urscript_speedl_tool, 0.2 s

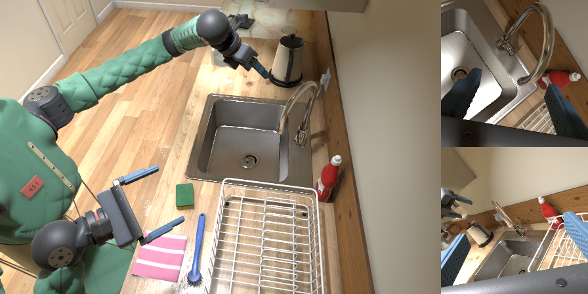R -120 526 321, 84 7 54, 48 38 -79, 110. L 106 532 771, 62 76 18, 53 -24 -81, 75. Camera 1130, -1 76 65, 100 1 0

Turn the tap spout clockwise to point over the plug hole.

speedl(in_tool([0.000, 0.000, -0.002, 0.00, 0.00, 0.00]), a=5) # right
rq_move(0) # right
speedl(in_tool([-0.024, 0.155, 0.129, 0.55, -0.43, -0.11]), a=5) # left
rq_move(81) # left
